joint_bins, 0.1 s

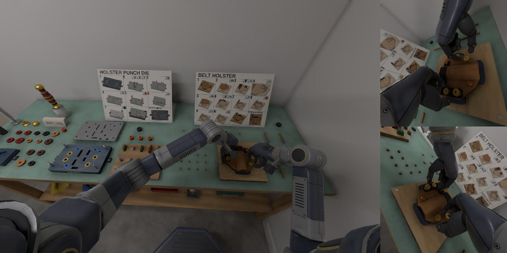R joints 75 18 -59 109 39 -87 -33, 433 -263 60, 0 0 -100, 88 48 0, 14, tips 15 27 124, 15 67 126, 7 43 74, -10 40 66, -22 39 59. L joints -6 47 -55 71 36 -63 3, 488 -155 49, 0 0 -100, -56 83 0, 15, tips 15 -26 124, 15 -68 125, 7 -44 74, -10 -40 66, -22 -39 60. Torso joints 601. Base. Head 3 48. Camera 112 3 641, 67 4 -74, 5 -100 0

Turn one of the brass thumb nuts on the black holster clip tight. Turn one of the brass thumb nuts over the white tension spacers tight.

129 125 128 126 125 130 126 36 128 128 128 128 128 128 128 128 128 128 128 128 128 128 128 128 128 128 128 128 128 128 39 128 128 128 128 128 128 128 128 128 128 128 128 128 128 128 129 128 128 128 128 128
